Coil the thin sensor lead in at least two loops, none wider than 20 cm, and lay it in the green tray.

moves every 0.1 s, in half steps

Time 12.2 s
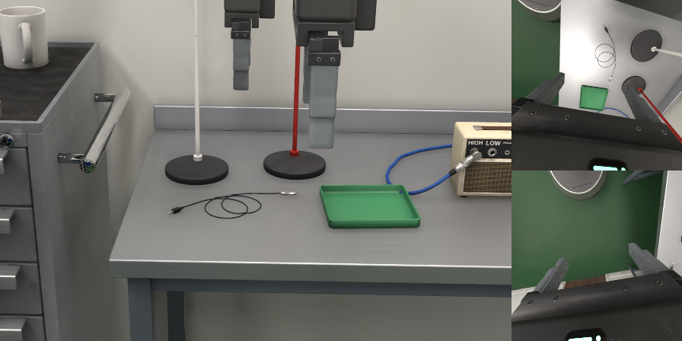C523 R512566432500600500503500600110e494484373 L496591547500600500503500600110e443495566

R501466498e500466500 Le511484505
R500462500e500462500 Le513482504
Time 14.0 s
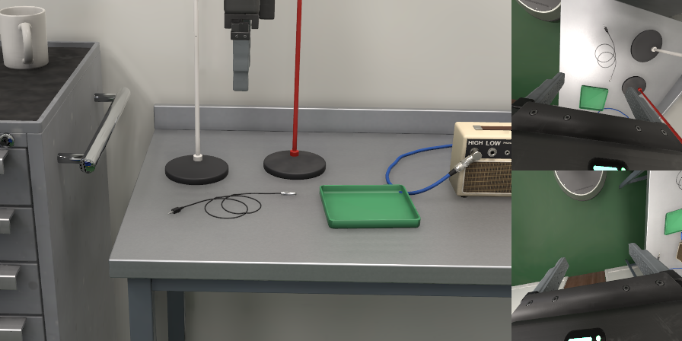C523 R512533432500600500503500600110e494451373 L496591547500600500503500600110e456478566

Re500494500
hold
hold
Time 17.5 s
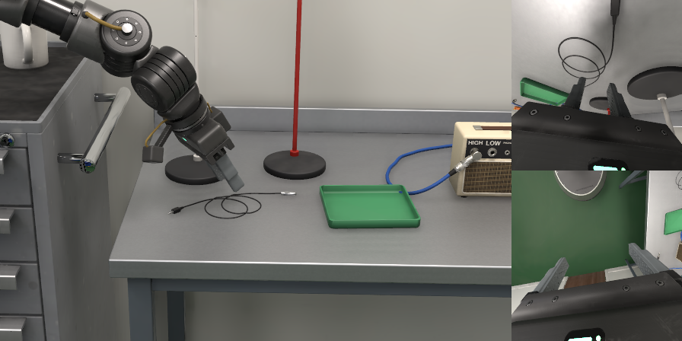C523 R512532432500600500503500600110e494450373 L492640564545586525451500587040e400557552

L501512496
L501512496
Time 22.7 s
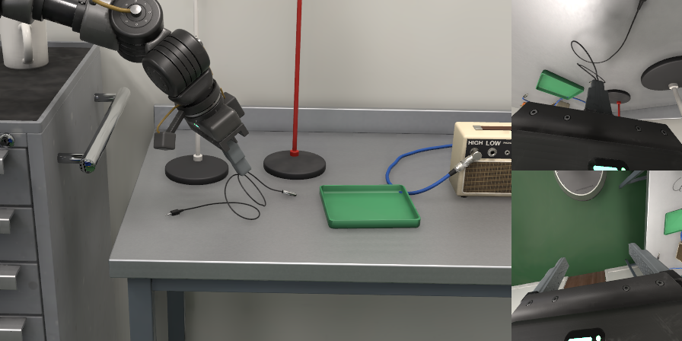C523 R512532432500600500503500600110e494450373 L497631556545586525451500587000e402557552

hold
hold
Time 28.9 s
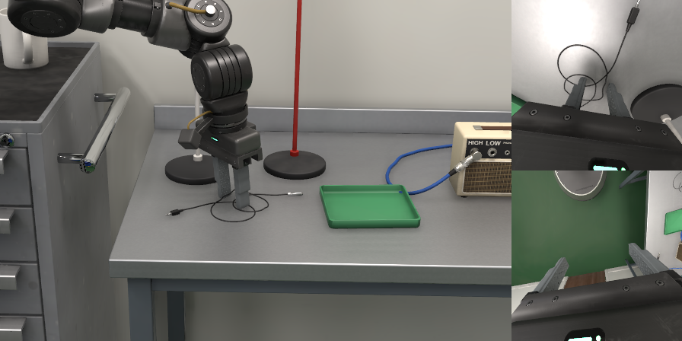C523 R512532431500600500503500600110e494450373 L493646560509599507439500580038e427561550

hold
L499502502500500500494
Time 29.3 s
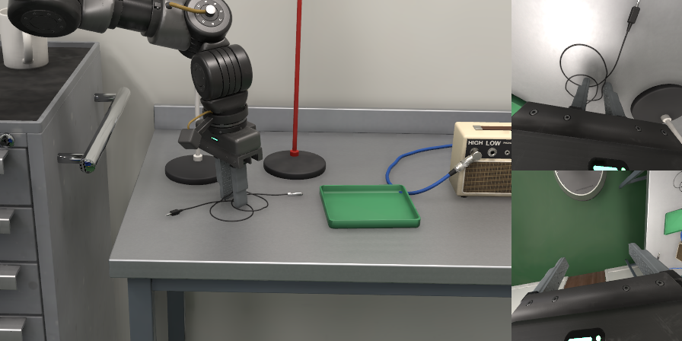C523 R512532431500600500503500600110e494450373 L493646560509599507439500580026e427561550

hold
L500502500500500500494
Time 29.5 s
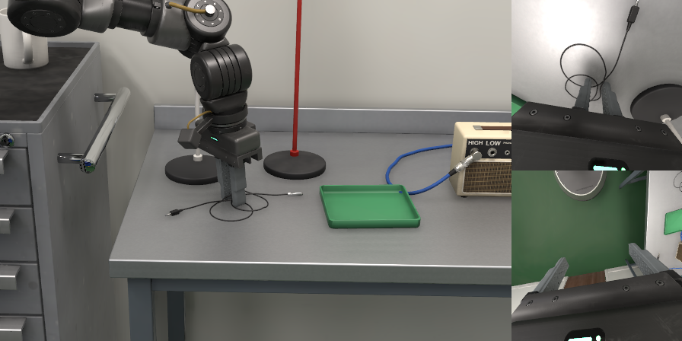C523 R512532432500600500503500600110e494450373 L493646560509599507439500580020e427561550

hold
L501502498500500500495
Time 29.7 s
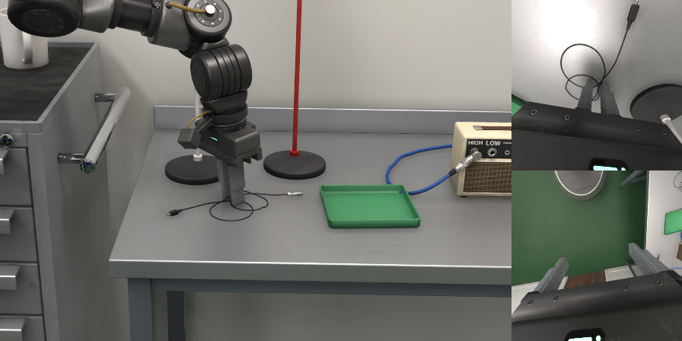C523 R512532432500600500503500600110e494450373 L493646560509599507439500579014e427561550

hold
L500502500500500500497
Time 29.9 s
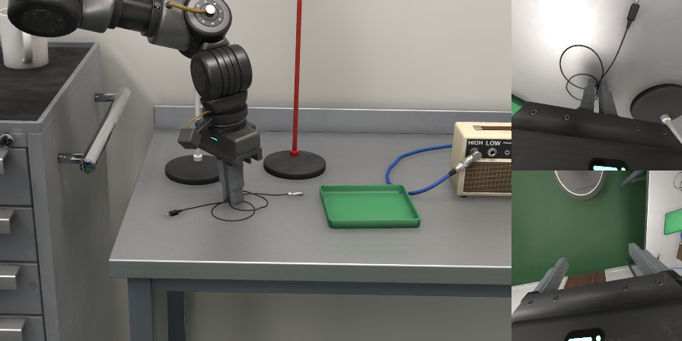C523 R512532432500600500503500600110e494450373 L493646560509599507439500579009e427561550

hold
L500502500500500500497
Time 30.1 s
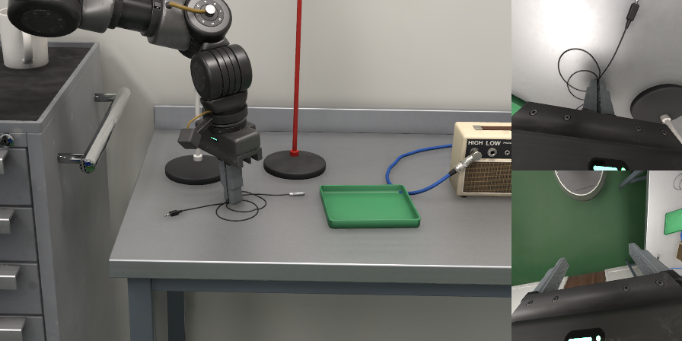C523 R512532431500600500503500600110e494450373 L493646560509599507439500579003e427561550

hold
hold
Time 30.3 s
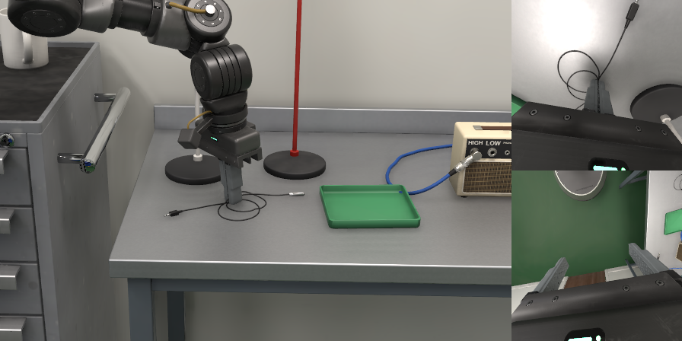C523 R512532431500600500503500600110e494450373 L493646560509599507439500579001e427561550

hold
hold
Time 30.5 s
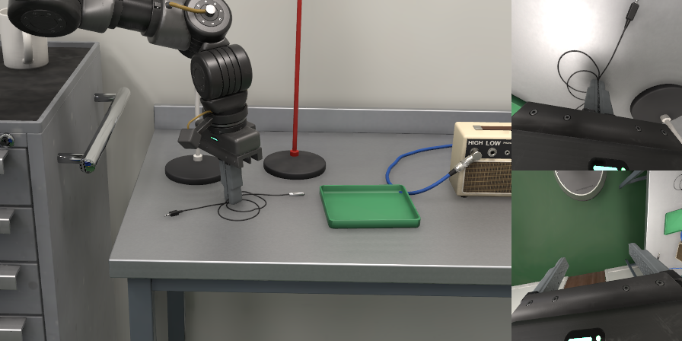C523 R512532432500600500503500600110e494450373 L493646560509599507439500579001e427561550

L504490495
L507476490
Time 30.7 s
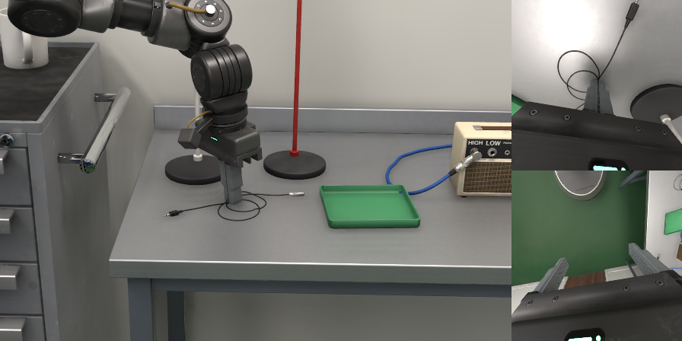C523 R512532432500600500503500600110e494450373 L493646560509599507439500579001e427561550

L513464483504500495500
L519460476507500491500
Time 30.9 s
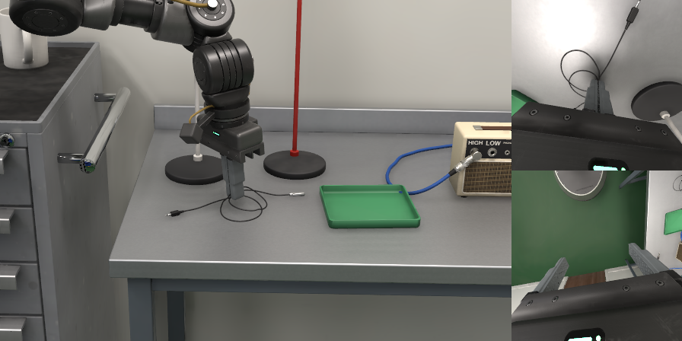C523 R512532432500600500503500600110e494450373 L494643559510599507439500579001e427561550

L524460467510500486500
L527460464513500485500
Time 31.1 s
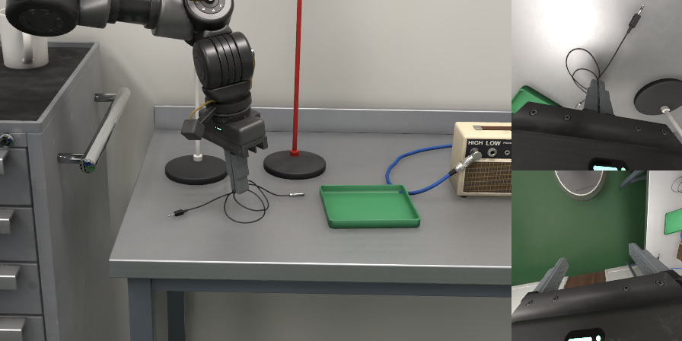C523 R512532432500600500503500600110e494450373 L496639556513599510439500579001e426561550

L526468468513500485500
L519476476510500488500
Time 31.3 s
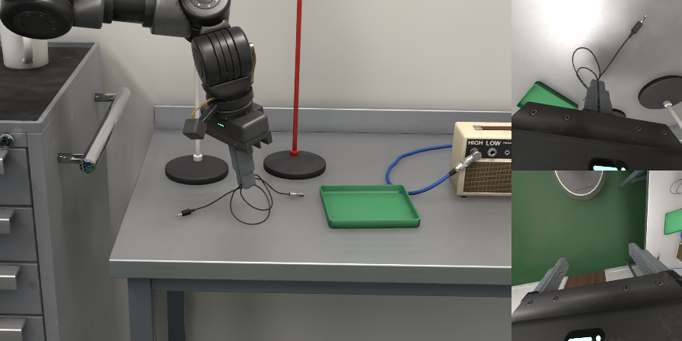C523 R512532432500600500503500600110e494450373 L499636553519597515439500579001e424562549

L510488486
hold
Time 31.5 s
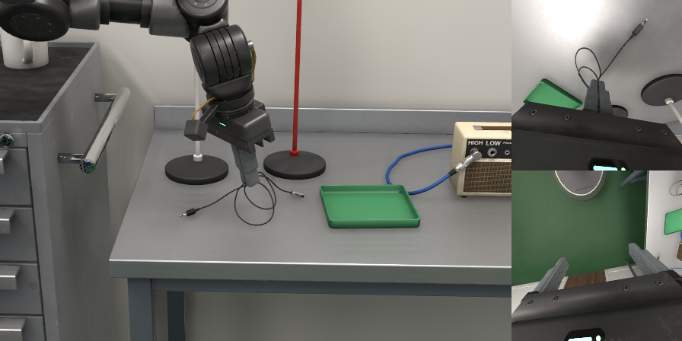C523 R512532432500600500503500600110e494450373 L500634551521596517439500579001e423563549

hold
hold
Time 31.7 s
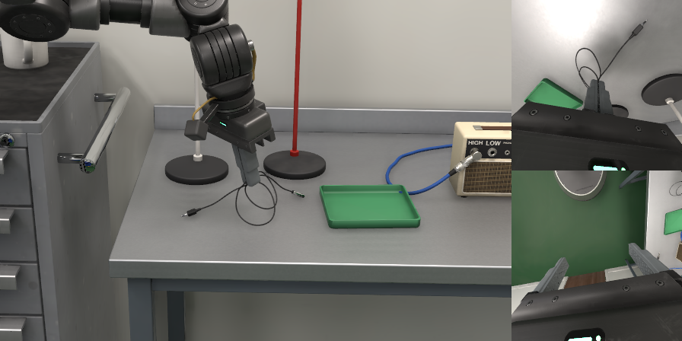C523 R512532432500600500503500600110e494450373 L500634551521596517439500579001e423563549

hold
hold
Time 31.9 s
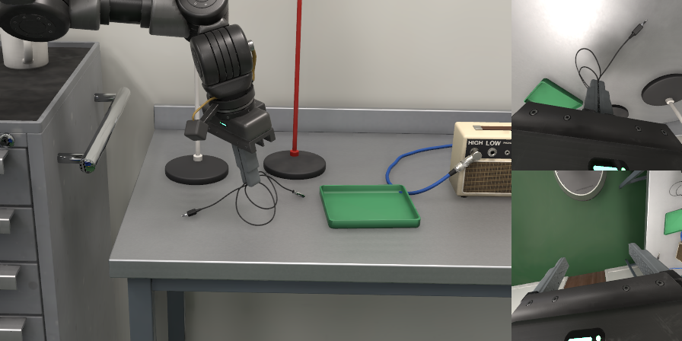C523 R512532432500600500503500600110e494450373 L500634551521596517439500579001e423563549

hold
hold
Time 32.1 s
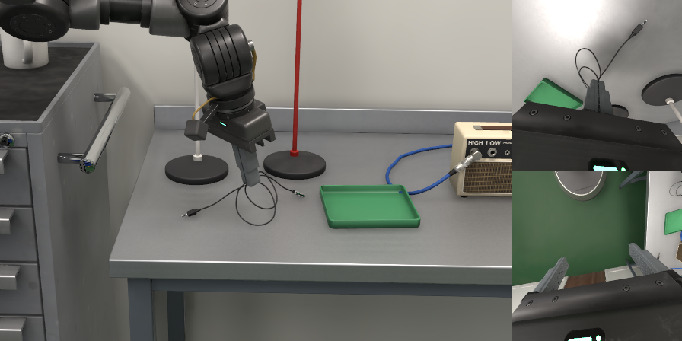C523 R512532432500600500503500600110e494450373 L500634551521596517439500579001e423563549

hold
hold
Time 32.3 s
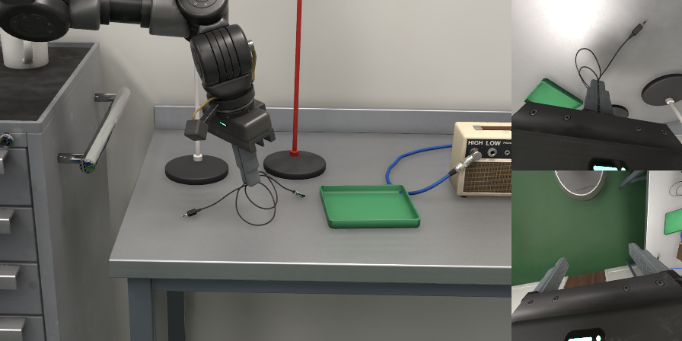C523 R512532432500600500503500600110e494450373 L500634551521596516439500579001e423563549

hold
hold
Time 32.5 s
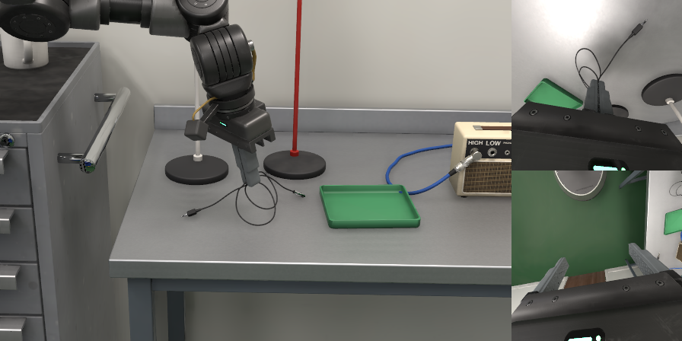C523 R512532432500600500503500600110e494450373 L500634551521596516439500579001e423563549

L511488489505510497500
L521474477510520494500
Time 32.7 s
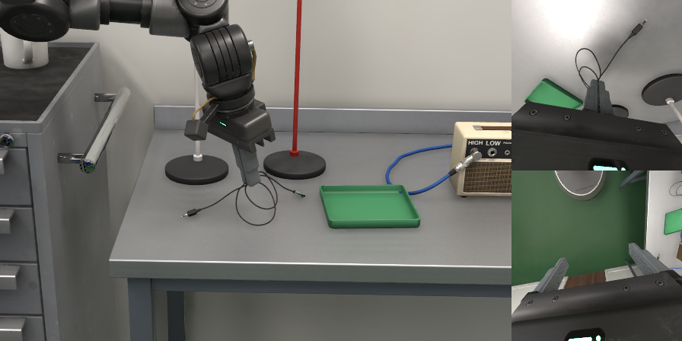C523 R512532432500600500503500600110e494450373 L500634551522596517440499580001e423563549

L532460465515530492500
L538452461517534492500
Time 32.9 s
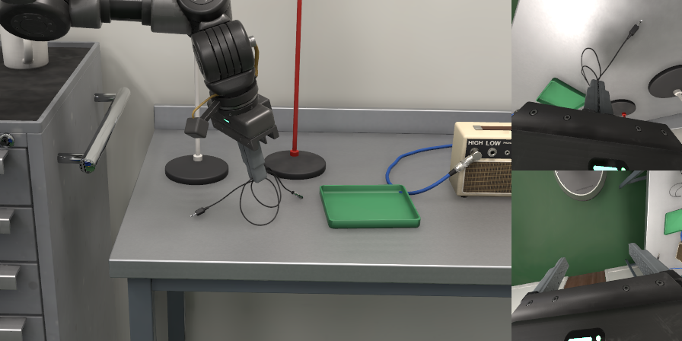C523 R512532432500600500503500600110e494450373 L503630548526595519448497585001e424562549

L545446457517536490500
L551446458517536490500
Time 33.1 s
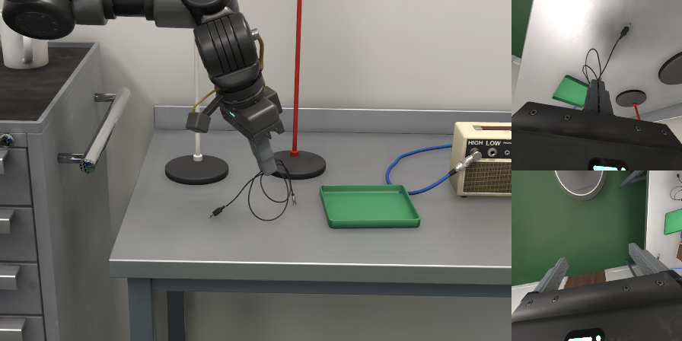C523 R512532432500600500503500600110e494450373 L507625544531593521458493590001e426562549

L566446464517534490500
L580448473517532492500
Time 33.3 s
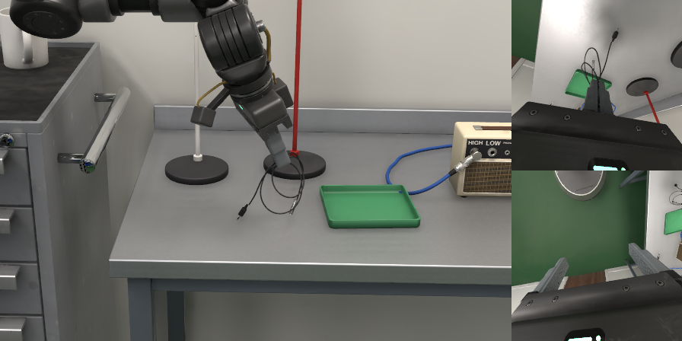C523 R512532432500600500503500600110e494450373 L513620540536590523468489594001e429562549

L593454488510524494500
L599462503505514495500
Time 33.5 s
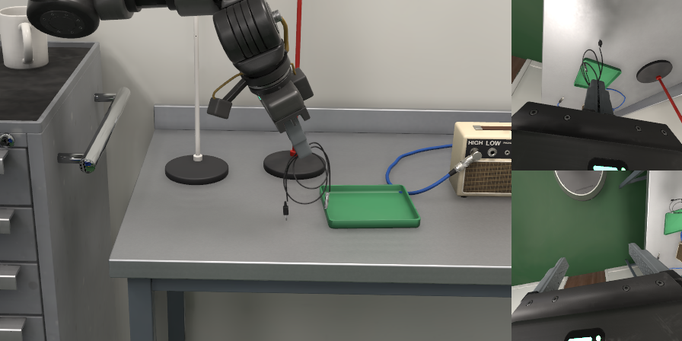C523 R512532432500600500503500600110e494450373 L521616539540589523476486596001e436561548

L601470516502506499500
L600478520
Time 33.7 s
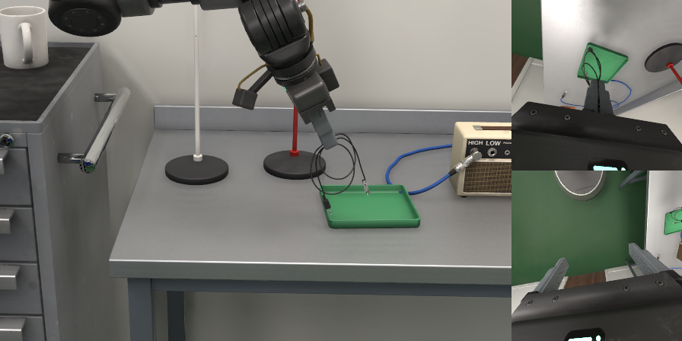C523 R512532432500600500503500600110e494450373 L530613540541588523479485596001e443560547

L594486522
L582498519501500498500
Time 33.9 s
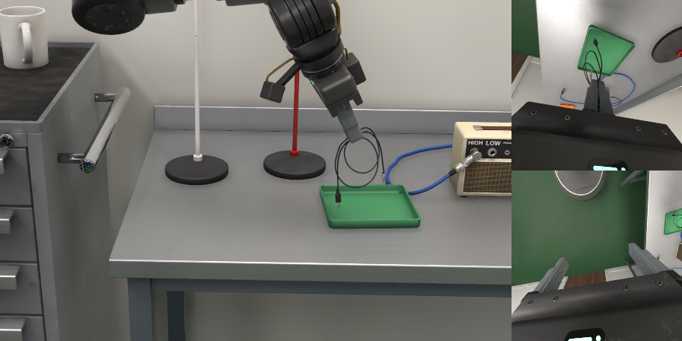C523 R512532432500600500503500600110e494450373 L540612542541588523479485597001e451559545

L556520514
L527542508
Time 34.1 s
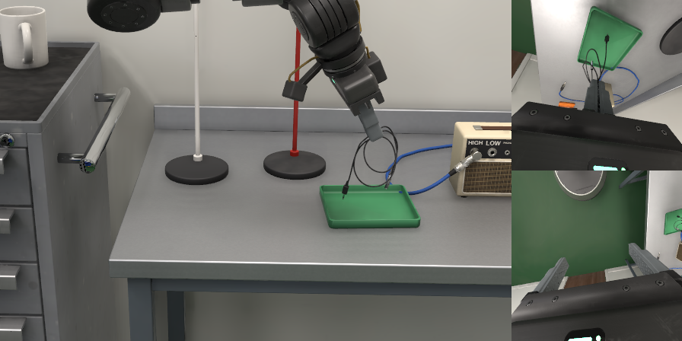C523 R512532432500600500503500600110e494450373 L546612544541588523479485597001e455558543

L505556512
L497560520
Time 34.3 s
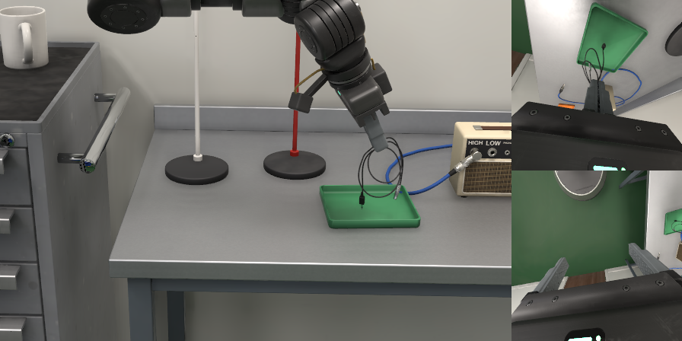C523 R512532432500600500503500600110e494450373 L547617544541588523479485597001e455558543

L492558535
L493554542
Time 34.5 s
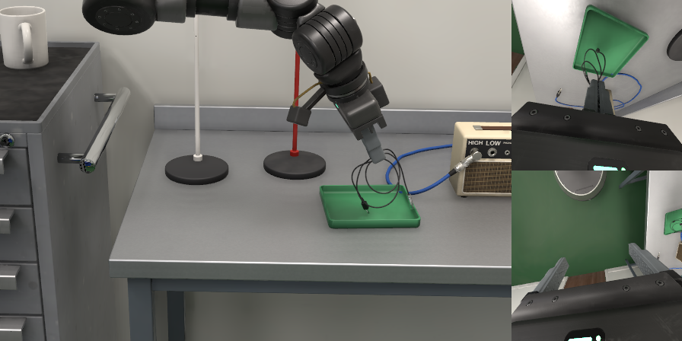C523 R512532432500600500503500600110e494450373 L547623547541588523479485597001e454559543

L491552545
L493550542
